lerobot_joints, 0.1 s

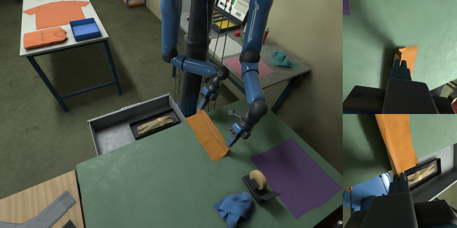R joints -45 -9 107 -28 -106 29, 334 -103 225, 20 -44 -88, 12 -88 46, 3. L joints -19 24 64 22 -70 25, 593 -44 223, 18 -43 -88, 14 -88 46, 3. Torso joints 800. Base. Camera 955 -440 1007, -61 15 -78, 23 97 2
{"right_j1.pos": -45.1, "right_j2.pos": -9.4, "right_j3.pos": 106.9, "right_j4.pos": -27.9, "right_j5.pos": -106.3, "right_j6.pos": 29.2, "right_grip.pos": 3, "left_j1.pos": -19.1, "left_j2.pos": 24.4, "left_j3.pos": 64.0, "left_j4.pos": 21.8, "left_j5.pos": -70.3, "left_j6.pos": 25.5, "left_grip.pos": 3, "t1.pos": 799.7, "forward.pos": 0.0, "left.pos": 0.0, "turn_left.pos": 0.0}

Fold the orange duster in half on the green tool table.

{"right_j1.pos": -50.3, "right_j2.pos": -6.0, "right_j3.pos": 98.7, "right_j4.pos": -29.7, "right_j5.pos": -106.8, "right_j6.pos": 35.0, "right_grip.pos": 5, "left_j1.pos": -15.6, "left_j2.pos": 21.9, "left_j3.pos": 63.2, "left_j4.pos": 26.9, "left_j5.pos": -66.8, "left_j6.pos": 19.4, "left_grip.pos": 6, "t1.pos": 799.7, "forward.pos": 0.0, "left.pos": 0.0, "turn_left.pos": 0.0}
